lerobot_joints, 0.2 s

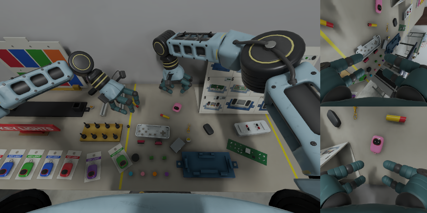R joints 97 0 -120 54 111 -89 -29, 526 -79 844, -17 -28 -94, 21 93 -31, 34, tips 19 -25 109, 19 25 109, -19 25 109, -19 -25 110. L joints 69 56 -78 105 120 -72 105, 399 100 889, -29 -64 -71, -29 -64 71, 38, tips 19 27 111, 19 -27 111, -19 -27 111, -19 27 111. Torso joints 634. Base. Head 0 56. Camera 125 1 1322, 56 0 -83, 0 -100 0
{"right_j1.pos": 97.2, "right_j2.pos": 0.4, "right_j3.pos": -120.3, "right_j4.pos": 53.7, "right_j5.pos": 111.0, "right_j6.pos": -89.5, "right_j7.pos": -28.7, "right_grip.pos": 30, "right_thumb_x.pos": 18.6, "right_thumb_y.pos": -24.9, "right_thumb_z.pos": 109.3, "right_index_x.pos": 18.6, "right_index_y.pos": 25.1, "right_index_z.pos": 109.5, "right_middle_x.pos": -18.6, "right_middle_y.pos": 25.0, "right_middle_z.pos": 109.3, "right_ring_x.pos": -18.6, "right_ring_y.pos": -24.9, "right_ring_z.pos": 109.6, "left_j1.pos": 69.0, "left_j2.pos": 55.9, "left_j3.pos": -77.9, "left_j4.pos": 104.9, "left_j5.pos": 120.2, "left_j6.pos": -72.0, "left_j7.pos": 105.5, "left_grip.pos": 34, "left_thumb_x.pos": 18.6, "left_thumb_y.pos": 27.2, "left_thumb_z.pos": 111.5, "left_index_x.pos": 18.6, "left_index_y.pos": -27.0, "left_index_z.pos": 111.2, "left_middle_x.pos": -18.6, "left_middle_y.pos": -26.9, "left_middle_z.pos": 111.5, "left_ring_x.pos": -18.6, "left_ring_y.pos": 27.0, "left_ring_z.pos": 111.5, "t1.pos": 634.2, "forward.pos": 0.0, "left.pos": 0.0, "turn_left.pos": 0.0, "pan.pos": 0.0, "tilt.pos": 56.1}

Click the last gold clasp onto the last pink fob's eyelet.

{"right_j1.pos": 97.3, "right_j2.pos": 0.6, "right_j3.pos": -120.4, "right_j4.pos": 54.1, "right_j5.pos": 111.0, "right_j6.pos": -89.4, "right_j7.pos": -28.5, "right_grip.pos": 31, "right_thumb_x.pos": 18.6, "right_thumb_y.pos": -25.3, "right_thumb_z.pos": 109.5, "right_index_x.pos": 18.6, "right_index_y.pos": 25.2, "right_index_z.pos": 109.4, "right_middle_x.pos": -18.6, "right_middle_y.pos": 24.5, "right_middle_z.pos": 109.3, "right_ring_x.pos": -18.6, "right_ring_y.pos": -24.4, "right_ring_z.pos": 109.3, "left_j1.pos": 69.0, "left_j2.pos": 55.9, "left_j3.pos": -77.9, "left_j4.pos": 104.9, "left_j5.pos": 120.2, "left_j6.pos": -72.0, "left_j7.pos": 105.5, "left_grip.pos": 34, "left_thumb_x.pos": 18.6, "left_thumb_y.pos": 27.5, "left_thumb_z.pos": 111.9, "left_index_x.pos": 18.6, "left_index_y.pos": -27.8, "left_index_z.pos": 111.9, "left_middle_x.pos": -18.6, "left_middle_y.pos": -27.1, "left_middle_z.pos": 111.6, "left_ring_x.pos": -18.6, "left_ring_y.pos": 26.7, "left_ring_z.pos": 111.7, "t1.pos": 634.2, "forward.pos": 0.0, "left.pos": 0.0, "turn_left.pos": 0.0, "pan.pos": -0.1, "tilt.pos": 56.0}
